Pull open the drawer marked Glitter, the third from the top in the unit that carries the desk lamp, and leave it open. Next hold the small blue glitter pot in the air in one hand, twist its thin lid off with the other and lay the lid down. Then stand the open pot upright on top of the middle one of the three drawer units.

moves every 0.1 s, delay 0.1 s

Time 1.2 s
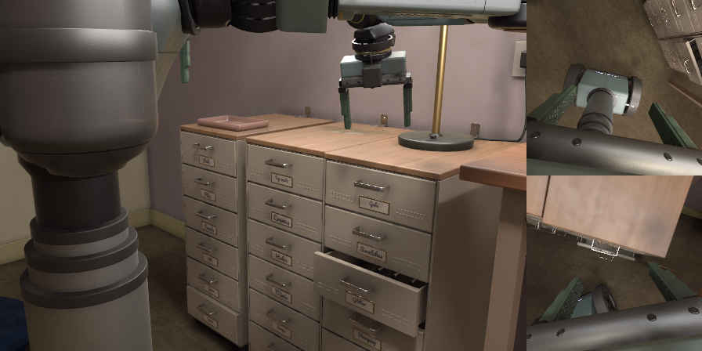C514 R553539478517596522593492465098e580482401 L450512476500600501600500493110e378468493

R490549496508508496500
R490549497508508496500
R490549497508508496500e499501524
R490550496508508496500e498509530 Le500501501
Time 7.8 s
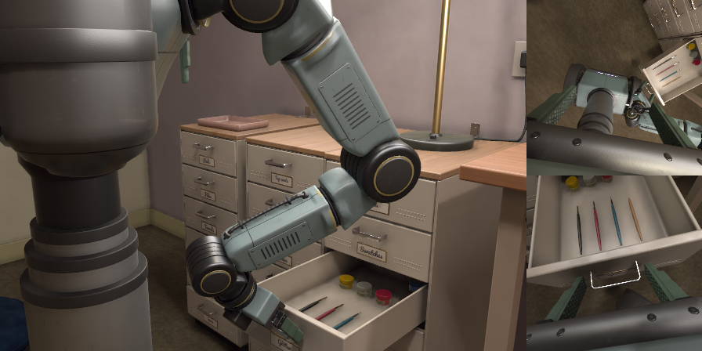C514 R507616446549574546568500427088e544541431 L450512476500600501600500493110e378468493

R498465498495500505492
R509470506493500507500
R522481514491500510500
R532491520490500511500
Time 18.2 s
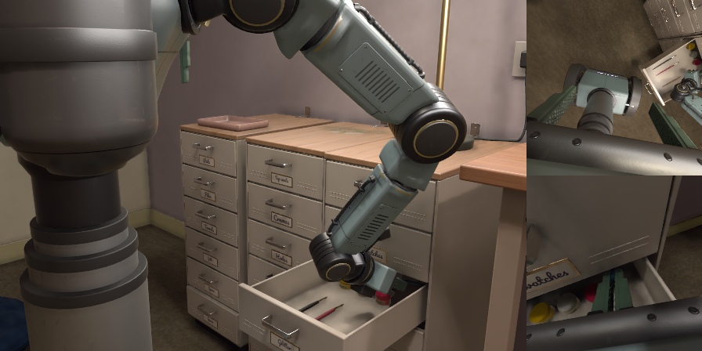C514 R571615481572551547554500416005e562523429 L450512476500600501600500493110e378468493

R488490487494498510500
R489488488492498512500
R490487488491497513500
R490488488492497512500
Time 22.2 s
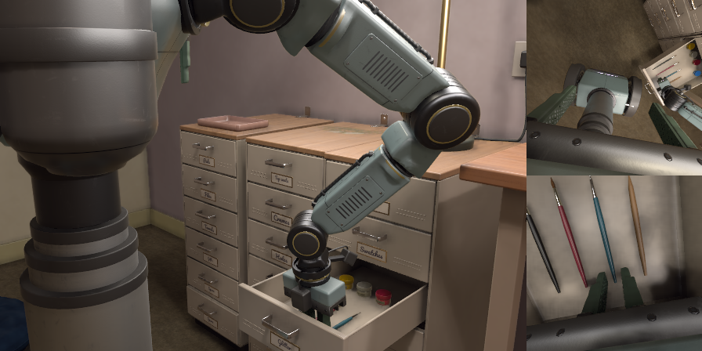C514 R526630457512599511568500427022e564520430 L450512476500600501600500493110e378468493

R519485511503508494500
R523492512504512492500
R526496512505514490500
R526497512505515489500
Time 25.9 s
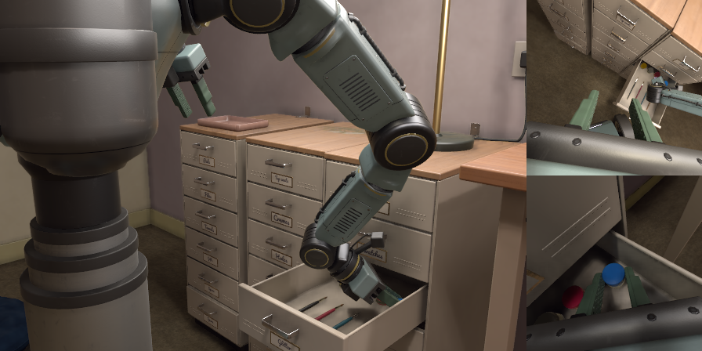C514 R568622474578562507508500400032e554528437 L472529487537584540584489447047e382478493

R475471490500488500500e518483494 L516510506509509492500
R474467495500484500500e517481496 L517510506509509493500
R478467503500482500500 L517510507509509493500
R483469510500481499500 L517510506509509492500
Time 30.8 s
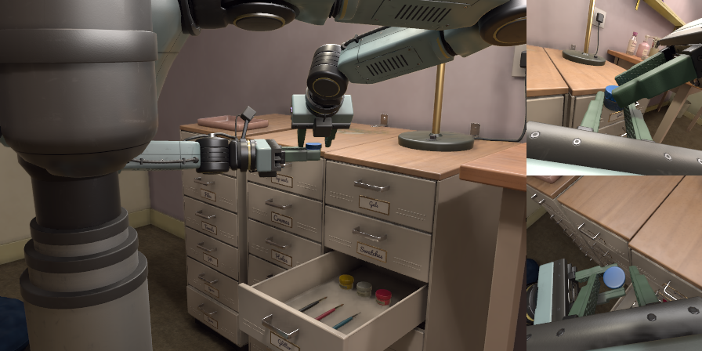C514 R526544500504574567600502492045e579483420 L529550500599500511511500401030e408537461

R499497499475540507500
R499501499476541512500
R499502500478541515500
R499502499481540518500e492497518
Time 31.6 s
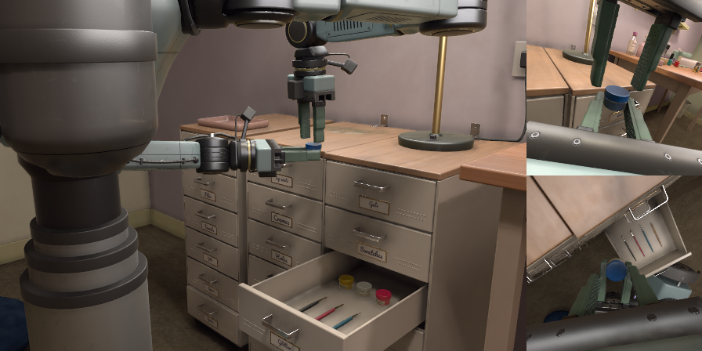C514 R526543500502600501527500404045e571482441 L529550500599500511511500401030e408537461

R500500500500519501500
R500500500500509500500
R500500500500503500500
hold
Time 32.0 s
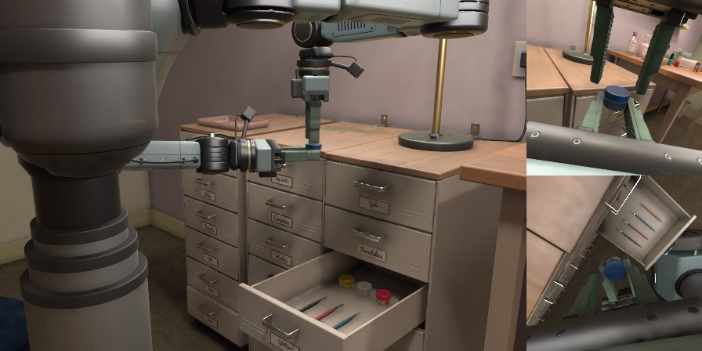C514 R526543500500600500502500400045e571483441 L529550500599500511511500401030e408537461

hold
R501504499
R502508499
R503509499
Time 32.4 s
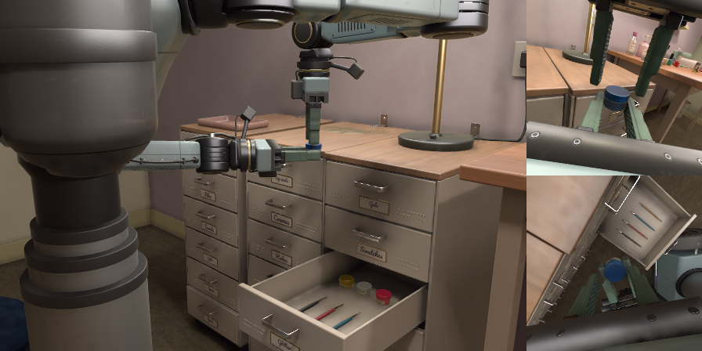C514 R526545499500600500502500400045e572483441 L529550500599500511511500401030e408537461

R502507499500500500475
hold
R500501500
hold
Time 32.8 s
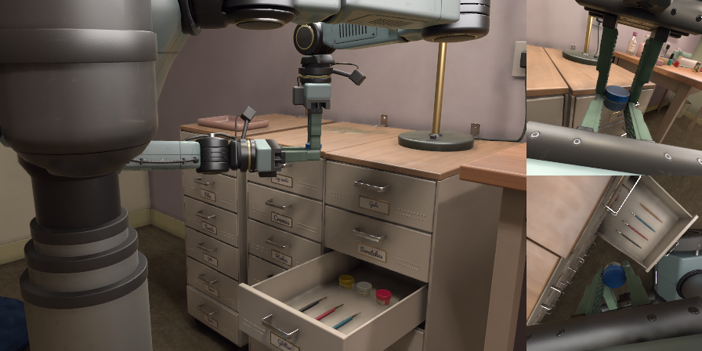C514 R527547499500600500502500400032e572484440 L529550500599500511511500401030e408537461

R500500500500498500500
R500500500500490500500
R500500500500479500500e500495501
R500500500501465500500
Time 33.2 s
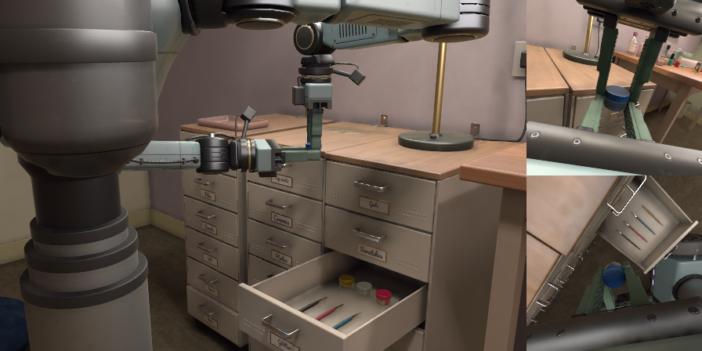C514 R527547499500600500517500402032e572483441 L529550500599500511511500401030e408538460

R500500500501454500500
R500500500500449500500
R500500500500447500500
R500500500500447500500
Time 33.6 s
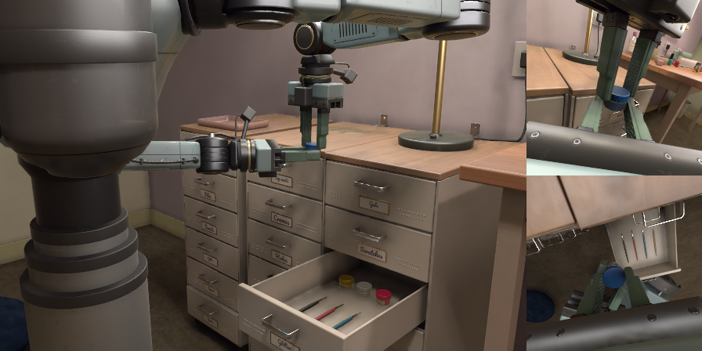C514 R527547499500600500579500439032e572483440 L529550500599500511511500401030e408538461

R500500500501448500500e500498500
R500500500501448500500
R501500500500448500500
R501500500500448500500
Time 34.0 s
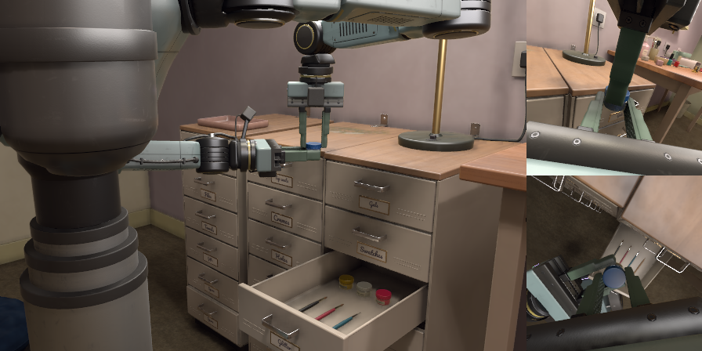C514 R527547499500600500600500503032e572483440 L529550500599500511511500401030e408537460

R500500500501448500500e499497502
R500500500501448500500
R500500500500448500500
R500500500500448500500
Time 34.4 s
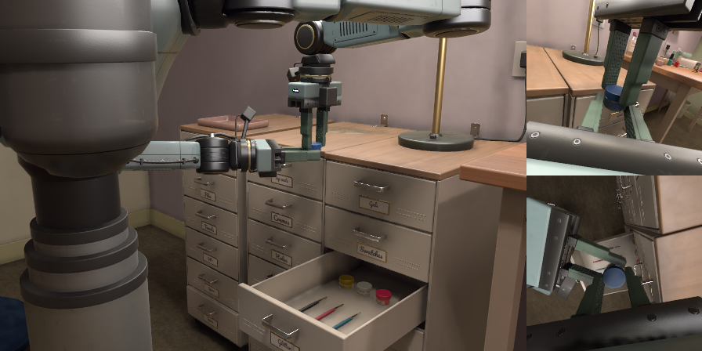C514 R527547499499600500561501579032e572482440 L529550500599500511511500401030e408537461

R500500500501447500500
R500500500501447500500e501497499
R501500500501448500500
R500500500501448500500
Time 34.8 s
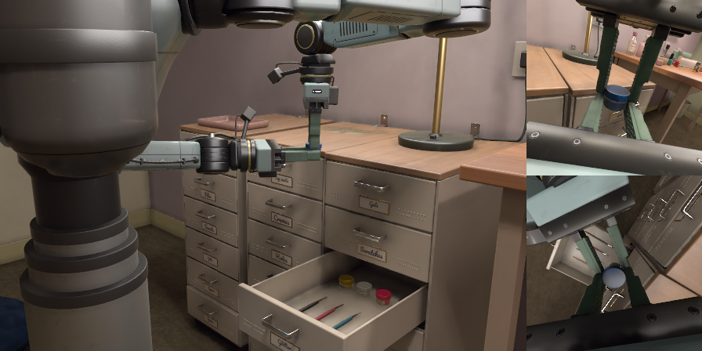C514 R527547499499600500486500599032e572482440 L529550500599500511511500401030e408537460

R500500500501448500500
R500500500501448500500
R500500500501448500500e499497502
R500500501501448500500
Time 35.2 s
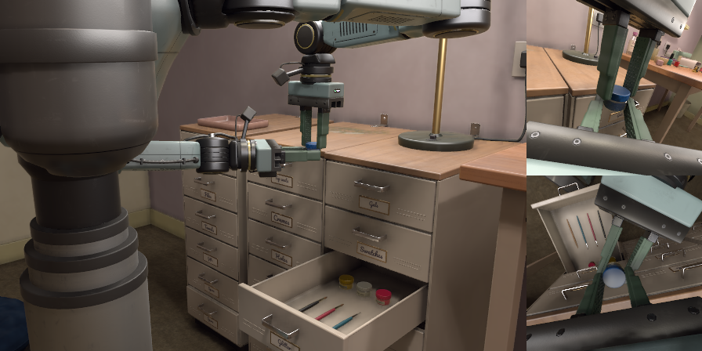C514 R527547499500600500420500560032e572482441 L529550500599500511511500401030e408537460

R500500501501448500500
R501500500501448500500
R501500500501449500500
R500500500501456500500e501497499
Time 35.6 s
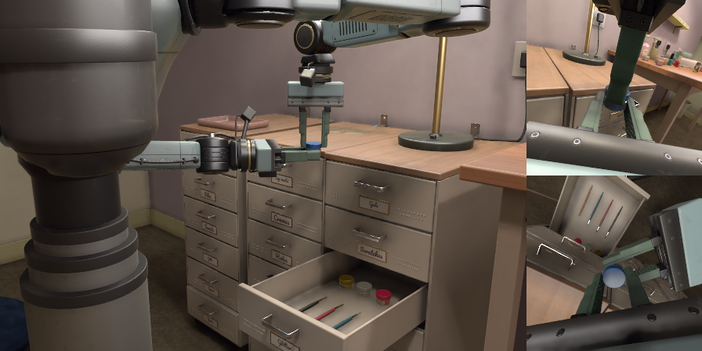C514 R527546499500600500401500486032e572482441 L529550500599500511511500401030e408537461

R500500500501466500500
R500497500500481500500
R500494500
hold
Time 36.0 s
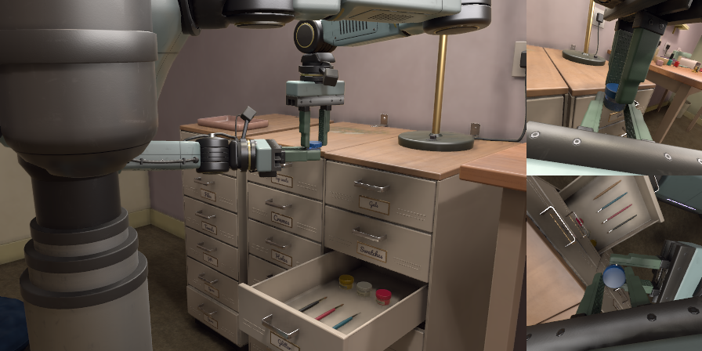C514 R527545499500600500410500456032e572481441 L529550500599500511511500401030e408537461

hold
R500500500
hold
R501498501
R503490503500503500500
R508484508500507500500
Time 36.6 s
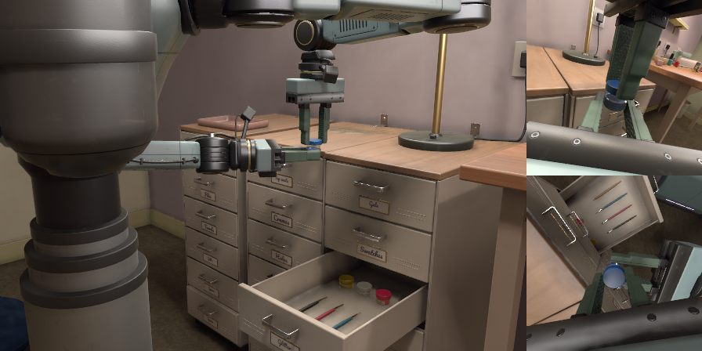C514 R527545499500600500410500456032e572481441 L529550500599500511511500401030e408537461

R520491518500510500500
R531504528500512500500
R537510532500513500500
R536510531500513499500
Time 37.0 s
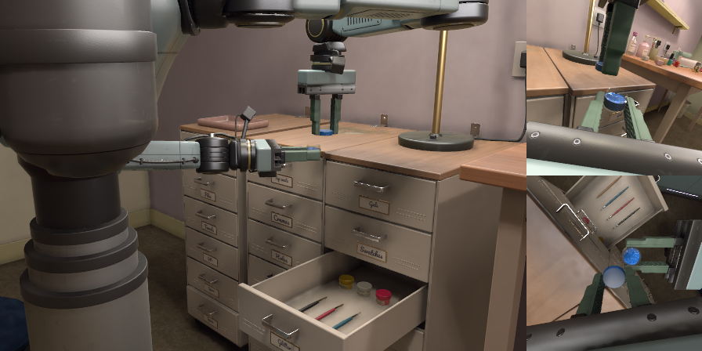C514 R537542509500600499404499471032e570480443 L529550500599500511511500401030e408537461

R529511526501511499500
R522513520501509500500
R514515512501507500500e495501509
R506517506500504499500e496502506
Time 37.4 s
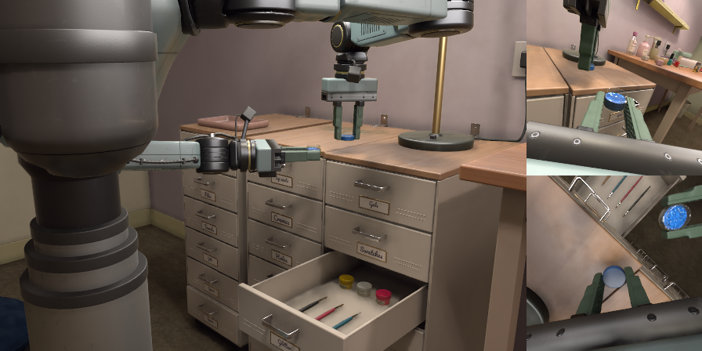C514 R548546518500600500401500486032e568482447 L529550500599500511511500401030e408537461

R502511502500502499500
hold
hold
hold
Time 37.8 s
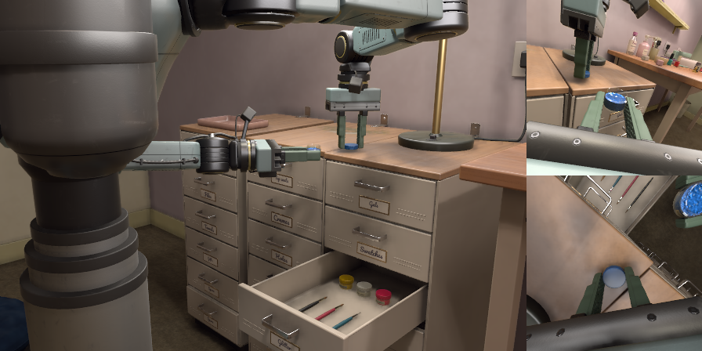C514 R550551520500600500401500490032e567483449 L529550500599500511511500401030e408538461

hold
R500502500
R500504500
R500505500
R500504500
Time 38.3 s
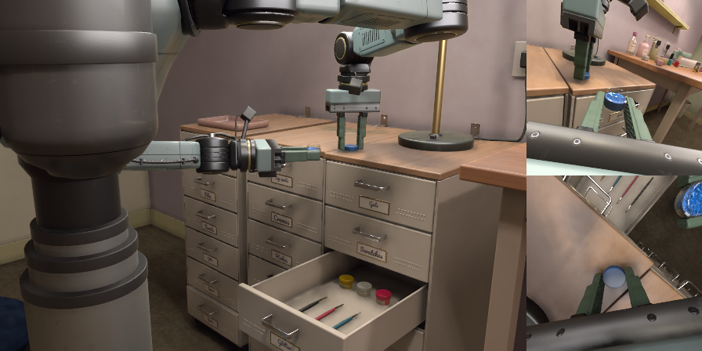C514 R550552520500600500401500490032e567483449 L529550500599500511511500401030e408538461

R500504500
R500505500
R500500500
hold
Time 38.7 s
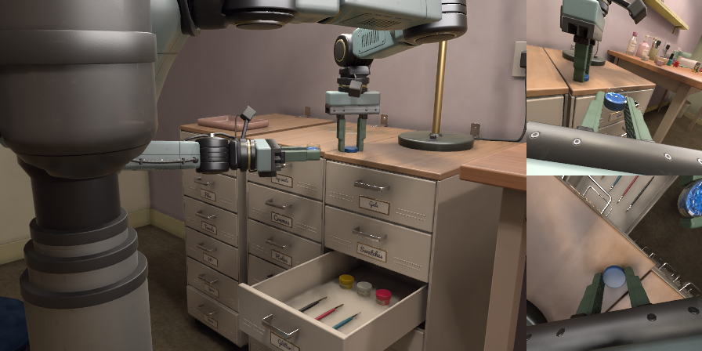C514 R550553520501600500401501490032e567484449 L529549500599500511511500401030e408538461

hold
hold
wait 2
R500500500500500500513
hold
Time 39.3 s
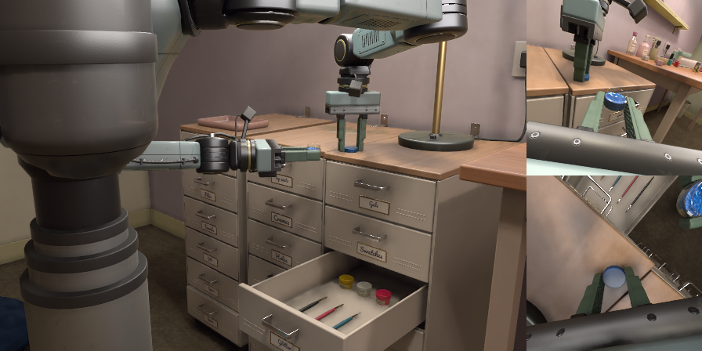C514 R550553520500600500401500490032e567484449 L529550500599500511511500401030e408538461

hold
hold
R500497500
R499487499
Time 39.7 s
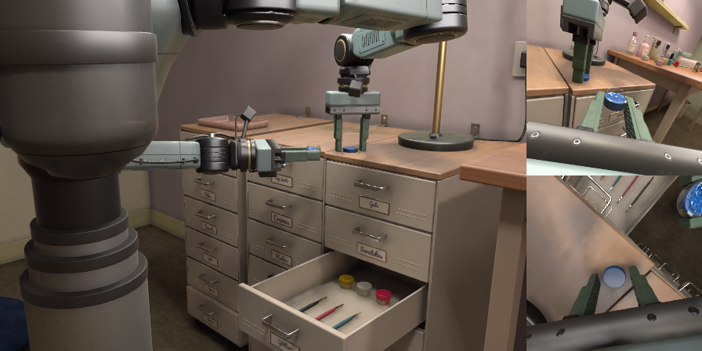C514 R550553520500600500401500490045e567484449 L529550500599500511511500401030e408538461

R496478497
R486479488
R476486478
R470491473
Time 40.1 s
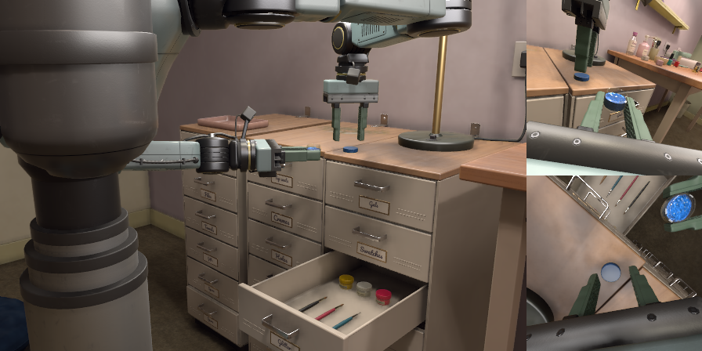C514 R546545516500600500401500490045e569481445 L529550500599500511511500401030e408538461

R468495472
R469496473
R473497476
R479498481
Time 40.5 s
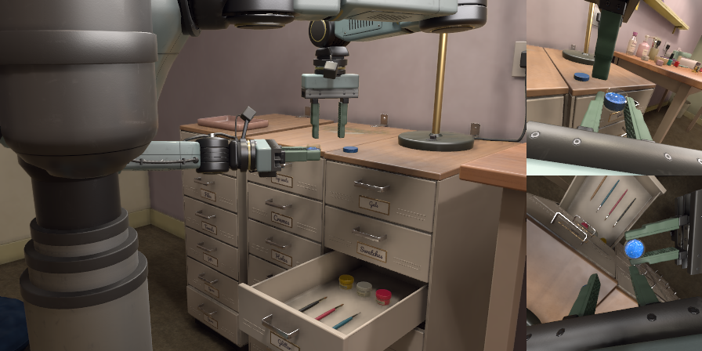C514 R532543504501600500401501490045e572480441 L529550500599500511511500401030e408538461

R485499487
R492499493
hold
hold
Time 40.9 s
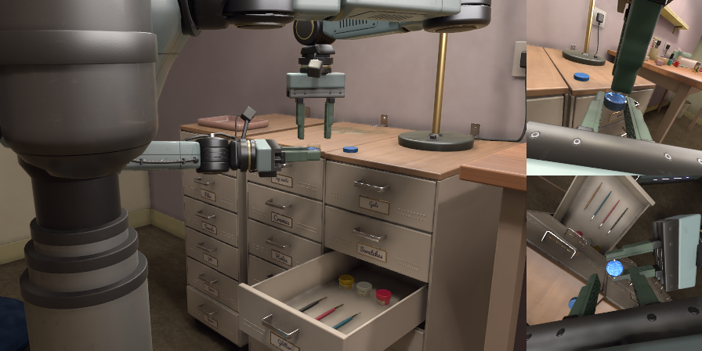C514 R527542499501600500401501490045e572480440 L529550500599500511511500401030e408538461

R500501501
R500508501500500501500e500498501
R501516501
R501516501
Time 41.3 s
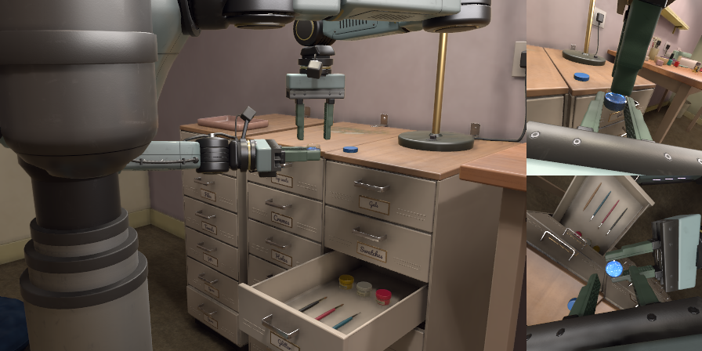C514 R527544499500600500401500490045e572480441 L529550500599500511511500401030e408538461

R500514500
R500508500
hold
hold
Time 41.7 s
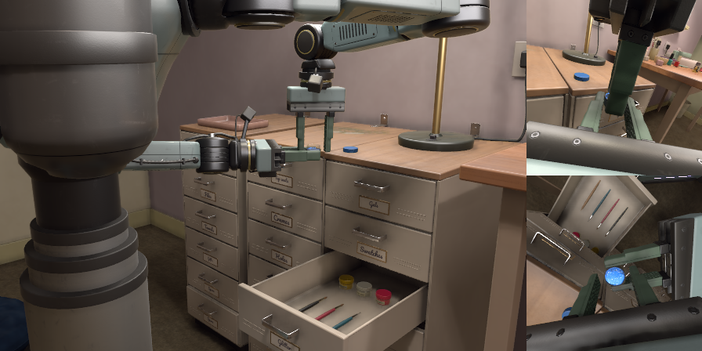C514 R527549500500600500401500490045e571482441 L529550500599500511511500401030e408538461

R500499500500500500480
hold
hold
hold
L499500500500500500519
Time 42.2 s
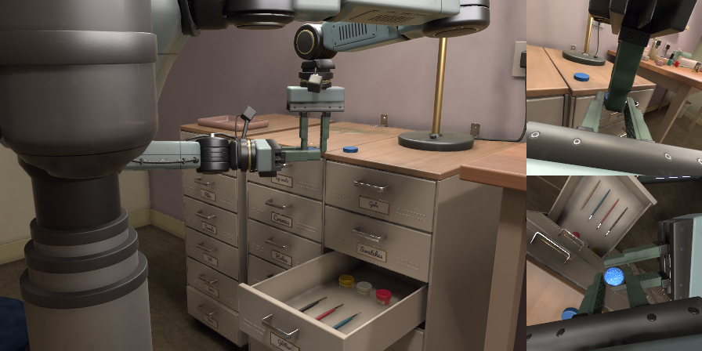C514 R527549500499600500401499490029e571482441 L529550500599500511511500401030e408538461

R501500500500500500494
hold
hold
hold
hold
